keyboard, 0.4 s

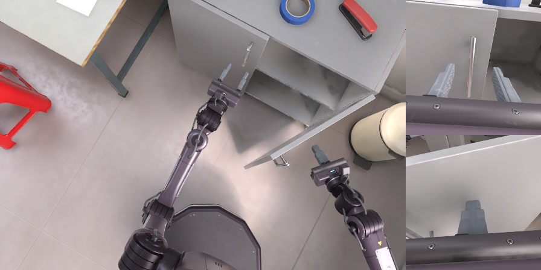R 382 1175 119, -28 50 82, 95 0 32, 0. L 123 1187 394, 48 14 86, 87 0 -49, 56. Camera 1913, 0 99 14, 100 0 0

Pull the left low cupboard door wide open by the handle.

R> f26 w1 L> f26
